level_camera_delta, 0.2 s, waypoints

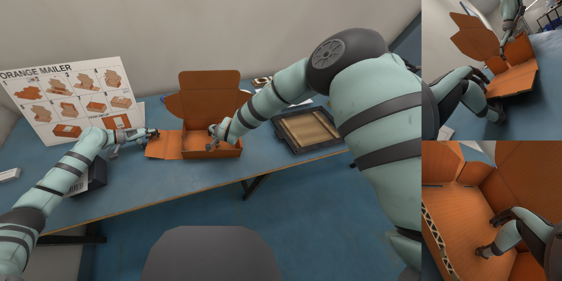R 13 539 371, 0 100 1, -38 -1 92, 59, tips 12 3 104, 17 75 105, 3 75 105. L -245 533 358, 50 86 9, -71 47 -52, 31, tips 13 -9 91, 13 -69 92, 5 -37 62. Base. Head 0 46. Camera 553, 0 83 56, 100 0 0

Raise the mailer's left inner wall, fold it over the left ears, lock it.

R501513498499499500499t501501501i501500500m500500500 L506501502500500500499t500500500i500500500m500500500 B500500500
